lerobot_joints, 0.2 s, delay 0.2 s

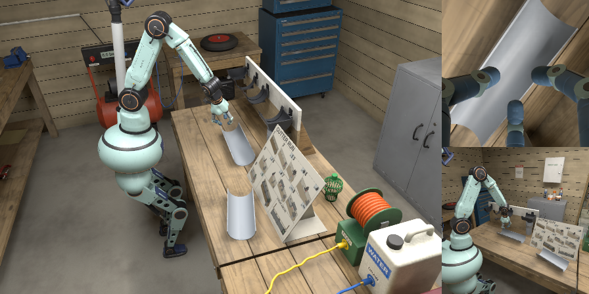R joints 22 15 127 47 28 -69, 396 -85 159, 26 21 -94, 96 7 28, 36, tips 0 -26 147, 23 13 146, -23 13 146. Torso joints 261. Base. Camera 27 -1544 1068, 18 79 -58, 96 -27 -6
{"j1.pos": 21.7, "j2.pos": 14.7, "j3.pos": 127.1, "j4.pos": 47.0, "j5.pos": 28.0, "j6.pos": -68.6, "grip.pos": 26, "thumb_x.pos": 0.0, "thumb_y.pos": -25.8, "thumb_z.pos": 146.6, "index_x.pos": 22.9, "index_y.pos": 13.2, "index_z.pos": 146.5, "middle_x.pos": -22.7, "middle_y.pos": 13.1, "middle_z.pos": 146.3, "t1.pos": 261.0, "forward.pos": 0.0, "left.pos": 0.0, "turn_left.pos": 0.0}

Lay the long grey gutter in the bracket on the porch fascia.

{"j1.pos": 33.8, "j2.pos": 22.8, "j3.pos": 125.1, "j4.pos": 55.3, "j5.pos": 30.7, "j6.pos": -82.4, "grip.pos": 26, "thumb_x.pos": 0.0, "thumb_y.pos": -25.1, "thumb_z.pos": 146.2, "index_x.pos": 23.1, "index_y.pos": 13.7, "index_z.pos": 146.6, "middle_x.pos": -22.7, "middle_y.pos": 12.8, "middle_z.pos": 146.1, "t1.pos": 261.0, "forward.pos": 0.0, "left.pos": -0.2, "turn_left.pos": 0.0}
